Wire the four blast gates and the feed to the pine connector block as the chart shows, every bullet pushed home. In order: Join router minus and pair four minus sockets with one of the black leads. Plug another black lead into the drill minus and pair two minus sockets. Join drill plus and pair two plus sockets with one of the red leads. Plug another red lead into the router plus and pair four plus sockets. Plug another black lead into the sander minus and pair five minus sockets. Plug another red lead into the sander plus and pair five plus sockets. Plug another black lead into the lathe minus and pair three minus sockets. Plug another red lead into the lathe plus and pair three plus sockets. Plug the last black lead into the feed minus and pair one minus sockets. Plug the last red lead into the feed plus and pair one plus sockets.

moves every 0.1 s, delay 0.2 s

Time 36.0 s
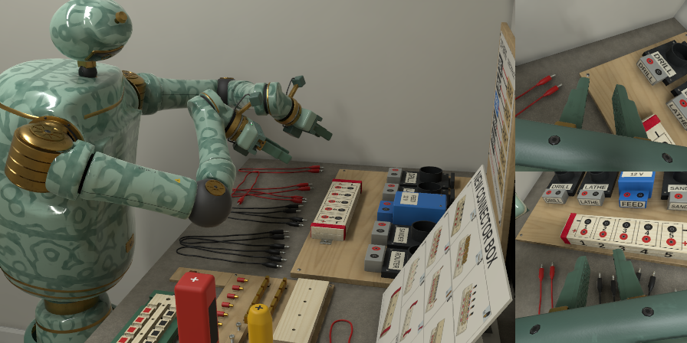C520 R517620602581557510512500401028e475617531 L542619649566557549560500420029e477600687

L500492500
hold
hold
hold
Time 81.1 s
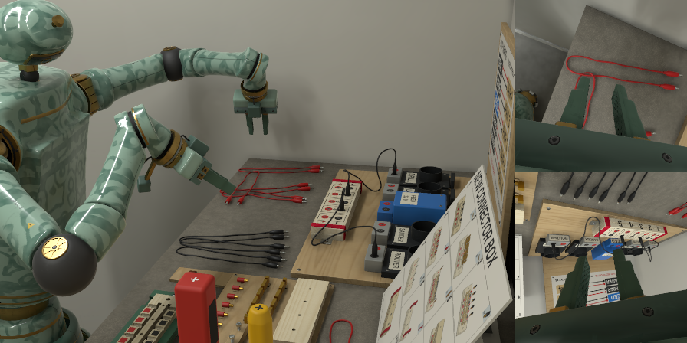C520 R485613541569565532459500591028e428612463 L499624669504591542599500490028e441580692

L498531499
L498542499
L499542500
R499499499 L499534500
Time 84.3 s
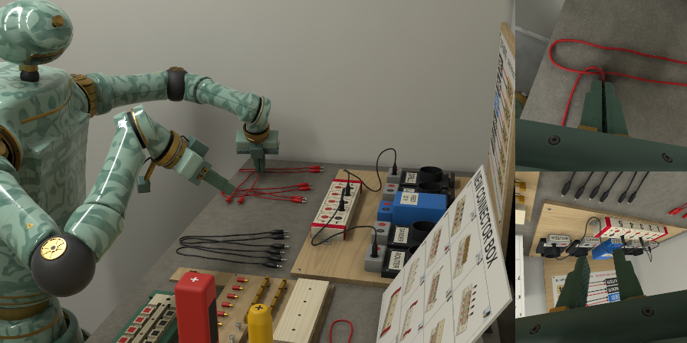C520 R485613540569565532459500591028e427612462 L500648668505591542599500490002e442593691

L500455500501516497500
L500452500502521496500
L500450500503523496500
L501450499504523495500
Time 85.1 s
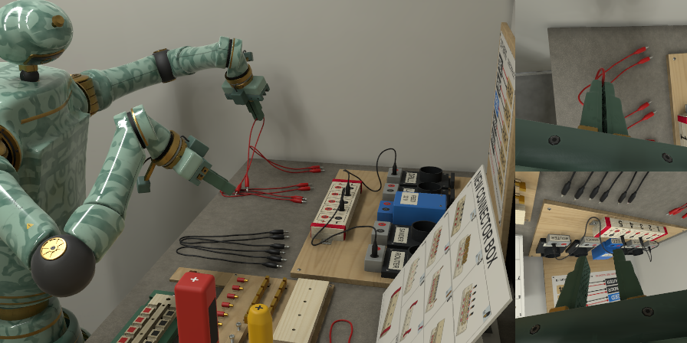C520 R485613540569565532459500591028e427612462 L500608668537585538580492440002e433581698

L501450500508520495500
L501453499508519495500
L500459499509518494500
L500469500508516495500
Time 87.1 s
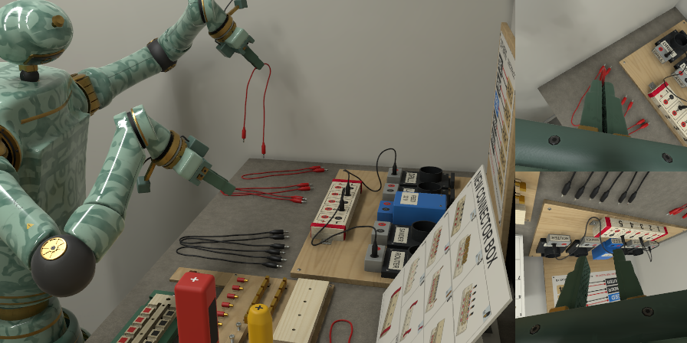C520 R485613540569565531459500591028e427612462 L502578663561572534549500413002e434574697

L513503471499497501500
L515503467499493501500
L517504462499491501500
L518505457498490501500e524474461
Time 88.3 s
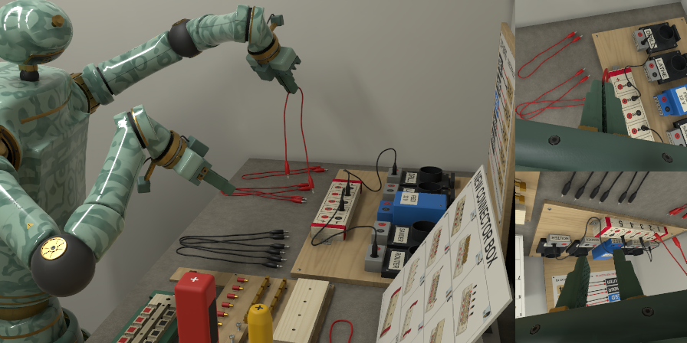C520 R485613540570565531459500591028e427612462 L522585615541576550577500436002e458557645

L500522480500496500500
L495522486
L487524492
L481526497
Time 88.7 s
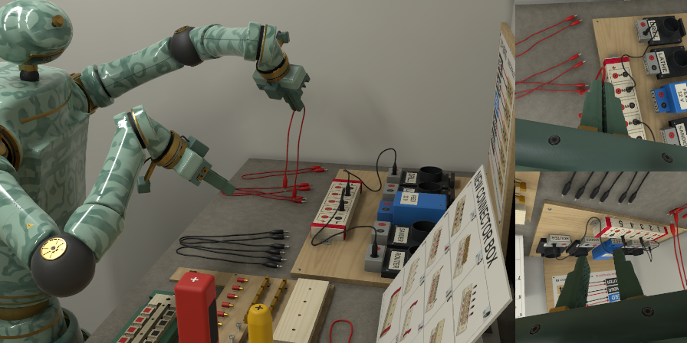C520 R485613540569565532459500591028e427612462 L522594606538576553581500442002e460560636

L474526503499500501500
L468527507498499502500
L463526509497499502500
L460525510497499503500e495500525
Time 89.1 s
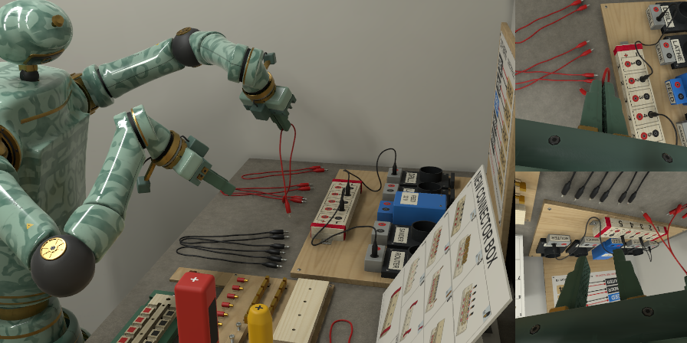C520 R485613540569565532459500591028e427612462 L512605607538577551581499441002e460561643

L460523510497499503500e495502524
L459522510497500503500
L460523509498500503500
L462525509498499502500
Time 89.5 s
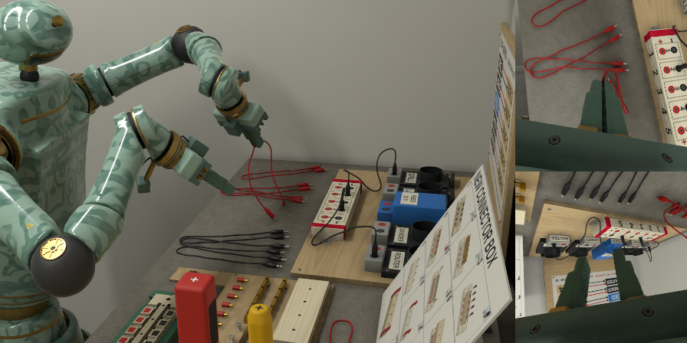C520 R485614540569565532459500591028e427612462 L496616611536580548581499441002e458561654

L465527508497496502500
L467530508495491503500
L471532507494488503500
L474533506494487503500e503520510
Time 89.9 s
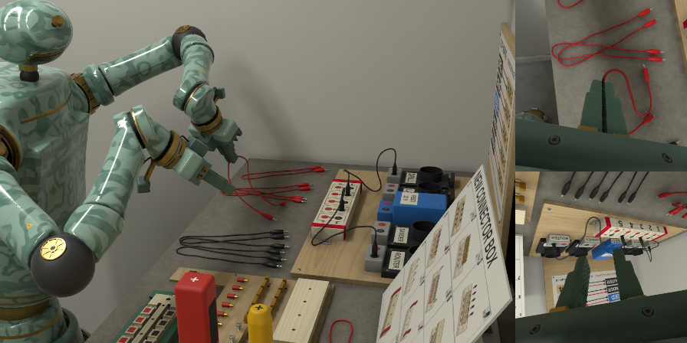C520 R485613540569565532459500591028e427612462 L481628615531583546584499446002e457563659

L478532505494488503500e503522509
L481531504494488503500
L483528503495488503500
L486525503495490503500e500520509
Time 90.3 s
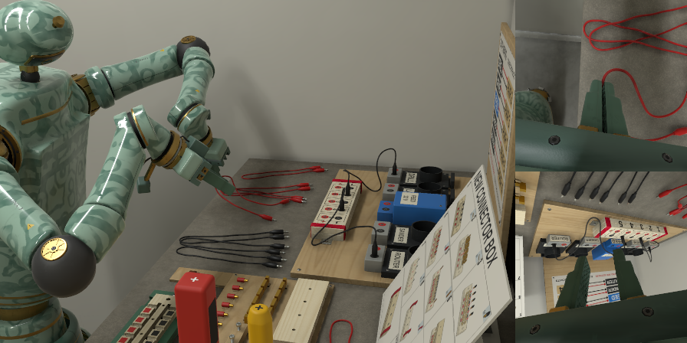C520 R485613540569565532459500591028e427612462 L471642618518588543593499463002e458571663

L489521503497493502500e500519509
L491516502e501516504
L493512501
L495508500
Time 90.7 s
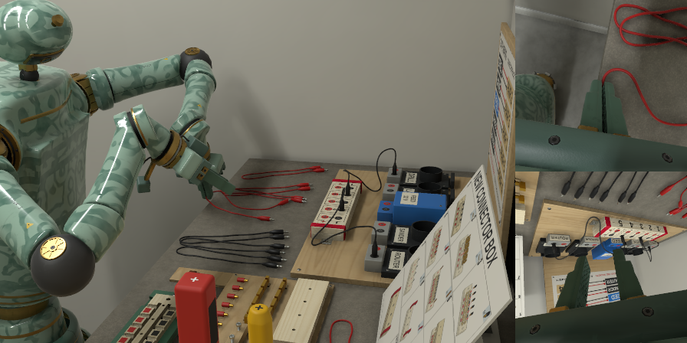C520 R485614540569565532459500591028e427612462 L467651620511591541596500473002e459579665

L497504501
hold
L499500500
hold
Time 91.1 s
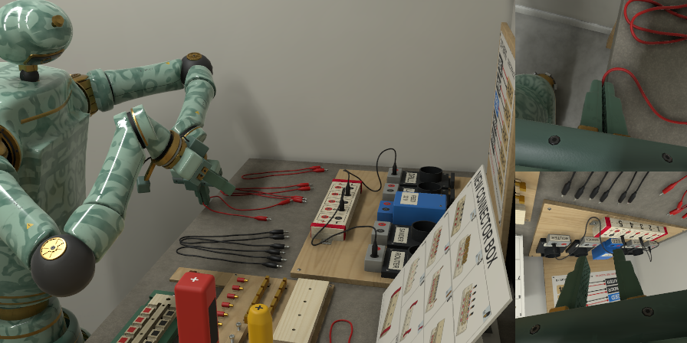C520 R485613540569565532459500591028e427612462 L465654620511591541596500473002e459580666

hold
hold
hold
L500499500
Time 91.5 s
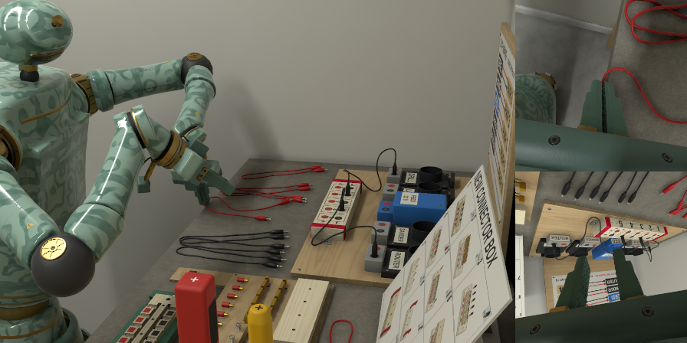C520 R485613540569565532459500591028e427612462 L465654620511591541596500473002e459581665

hold
hold
hold
hold
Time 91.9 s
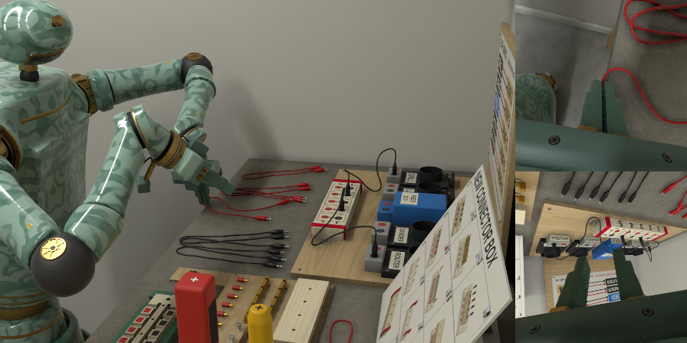C520 R485613540569565532459500591028e427612462 L465654620511591541596500473002e459580665

hold
hold
hold
hold
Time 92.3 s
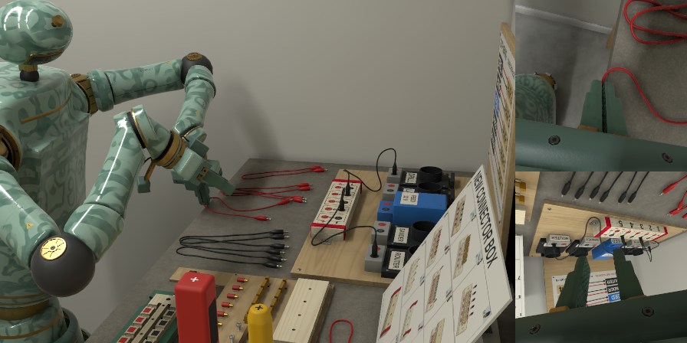C520 R485613540569565532459500591028e427612462 L465654620511591541596500473002e459580665

hold
hold
hold
hold
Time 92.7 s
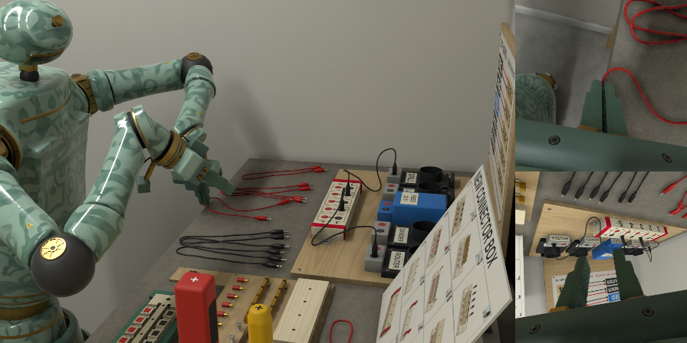C520 R485613540569565532459500591028e427612462 L465654620511591541596500473002e459580665

hold
hold
hold
hold
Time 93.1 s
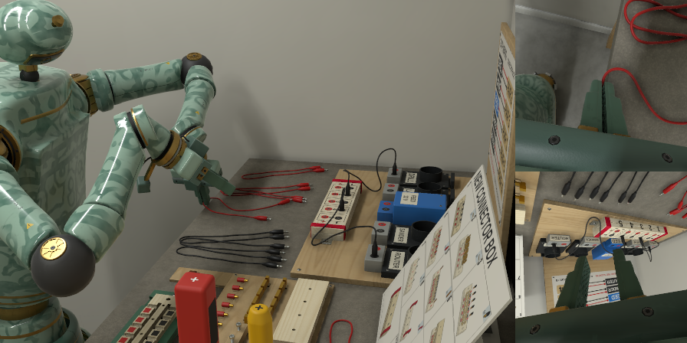C520 R485613540569565532459500591028e427612462 L465654620511591541596500473002e459580665

hold
hold
hold
hold
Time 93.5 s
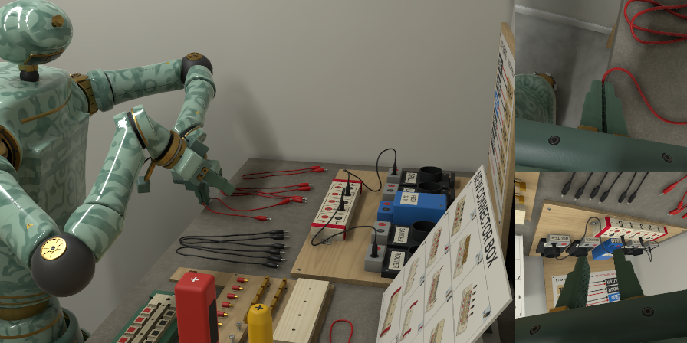C520 R485613540569565532459500591028e427612462 L465654620511591541596500473002e459580665

hold
hold
hold
hold
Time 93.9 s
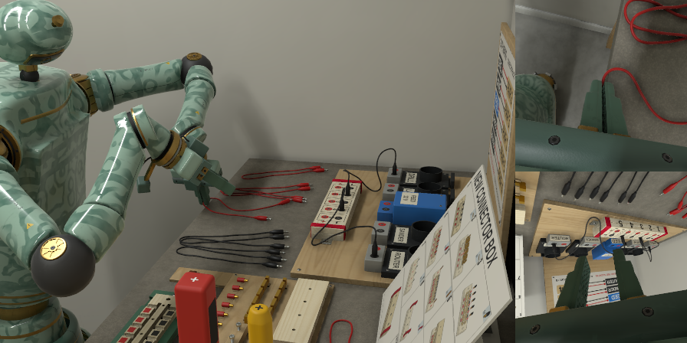C520 R485613540569565532459500591028e427612462 L465654620511591541596500473002e459580665

L499500500500500500518
hold
hold
L500499500
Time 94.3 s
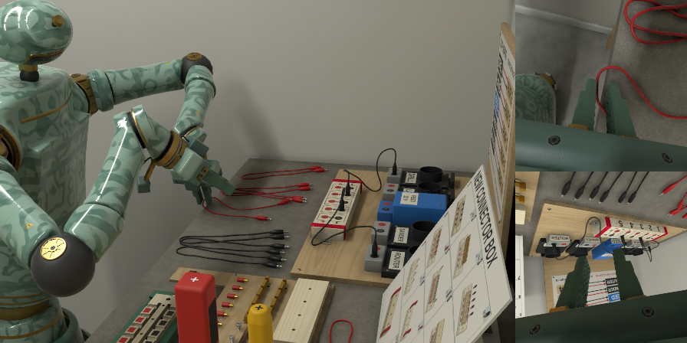C520 R485613540569565532459500591028e427612462 L465654620511591541596500473020e459581665

hold
hold
R500501504496497498500 L499495499500500500496
R502505513486491493500 L498486496
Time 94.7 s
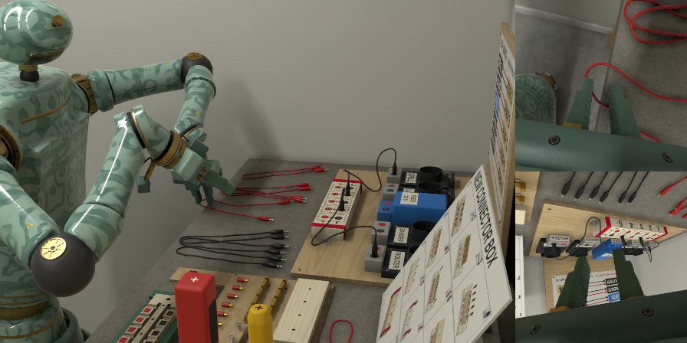C520 R485614540570565531459500591028e427612462 L465654620511591541596501473020e459580665

R504508522477486489500 L498477493500500499513
R505510526473484488500 L498473492
R504510527473484489500 L500470494501502499500
R504509526473484490500 L504466499503506498500
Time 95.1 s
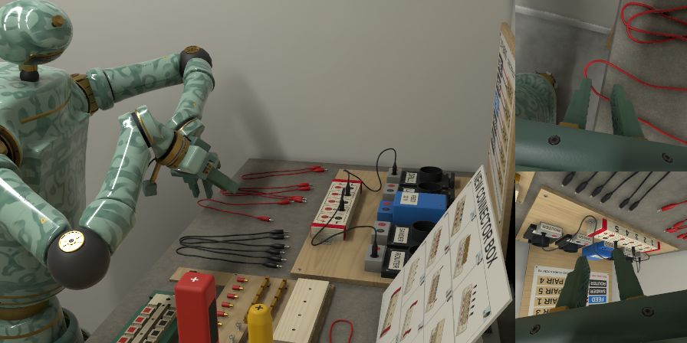C520 R488617550572565524444535575028e434611470 L465644617512590541596499473028e458573663

R504509527472484490500 L510464503504509496500
R504509527472484491500 L516467509505510495500
R505509527472485493500 L522473514506510495500
R505509527472484493500 L527478517506511495500e493499513
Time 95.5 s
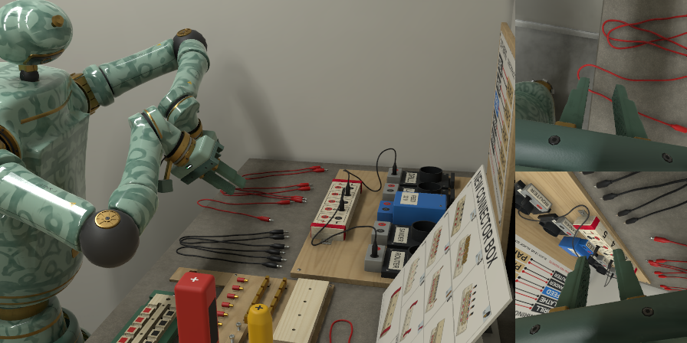C520 R490621559575564515436564543028e443609483 L469631618522588543592496462028e455563664

R504509527472484494500 L530484519506511495500
R504509526472484495500 L531489521506510495500
R504509525471485495500 L531492522507509495500
R504510525471485496500 L532495522507509495500
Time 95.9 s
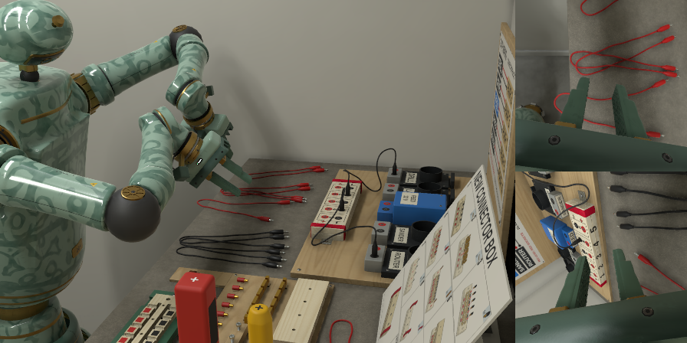C520 R493625571577564506436577497028e449604497 L481624626534582546585494448028e453564670

R504510524471484497500 L532498522506509495500
R504510523471484498500 L532500522506509495500
R503510522471485499500 L532502522507509495500
R503511521471486499500 L532504522507509496500
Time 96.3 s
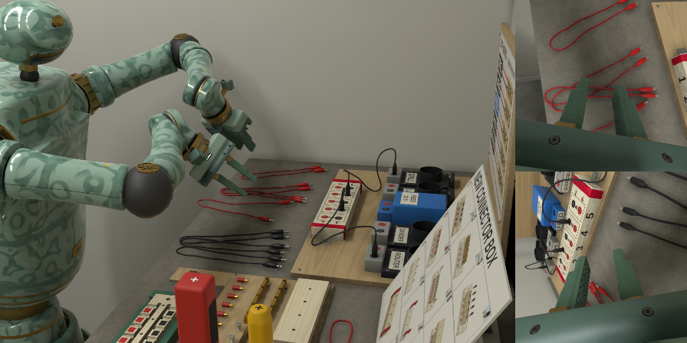C520 R496630581578562496445567450028e452600511 L496622635546575548577494437028e451572677

R503511519471485500500 L532506522507508496500
R502511516470485501500 L531508521507508495500
R502512513470485502500 L530510520506508495500
R501513511471486503500 L528511519506508496500
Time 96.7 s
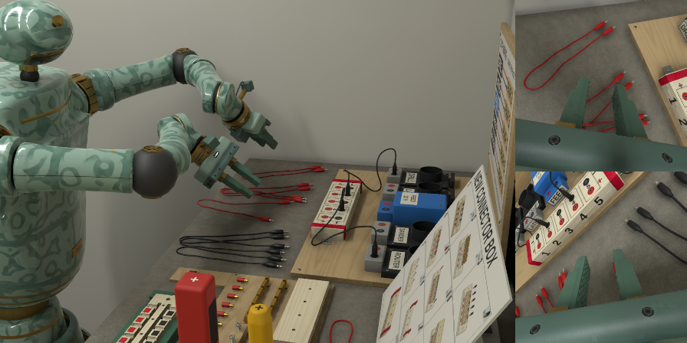C520 R498635589579560486458535416028e452597525 L510625644556567550569497428028e450582682

R500516507475488503500 L525511517506507496500
R500522503485492501500 L520512513505506496500
R499523501494496500500 L515510509504505497500
R499513500
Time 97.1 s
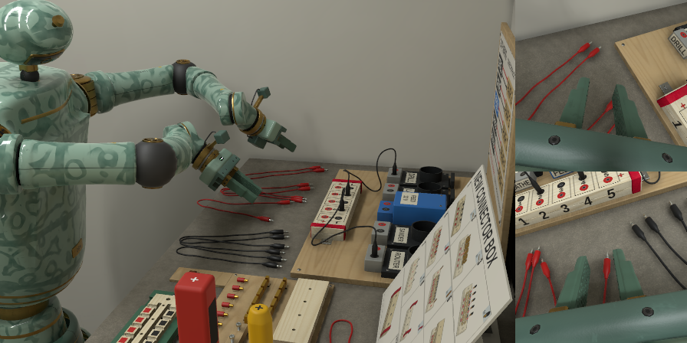C520 R499644592579557478473501404028e450598533 L522630651564559550561500421028e448589684

R499504500 L501501500
L499500499
hold
R502502499500501500497
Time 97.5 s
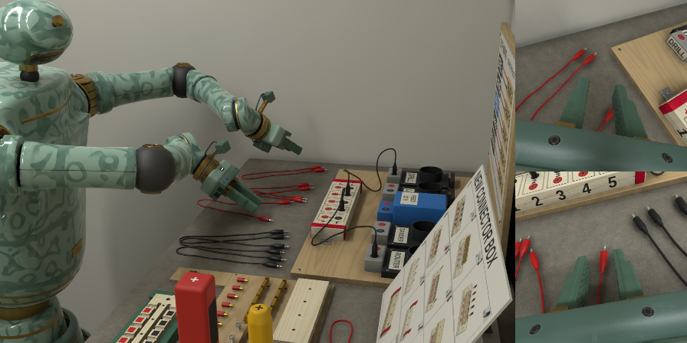C520 R498647592579557478474500404028e450600534 L523631652565558549560500420028e448590685

R509508498
R512513497500501500500
R508514498
R503511499
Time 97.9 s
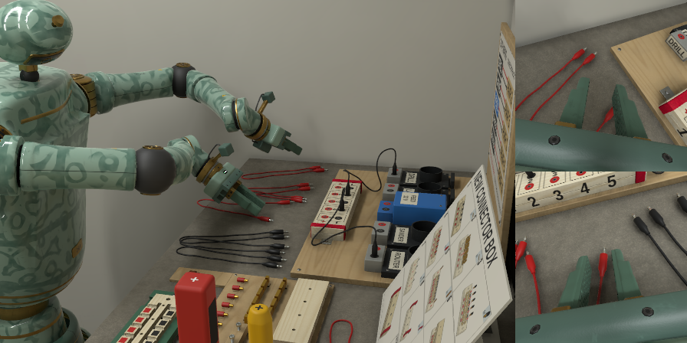C520 R502651591579557477472500404025e449602534 L523631652565558549560500420028e448590685

R500507500
R500505500
R500503500
hold
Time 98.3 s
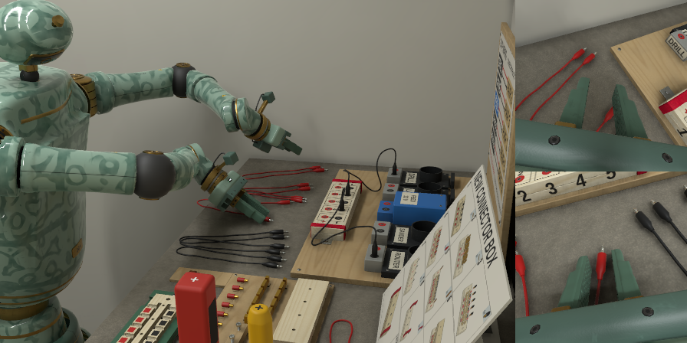C520 R503653591579557477472500404025e449604535 L523631652565558549560500420028e448590685

hold
R500501500
R500500500500501501475
hold
hold
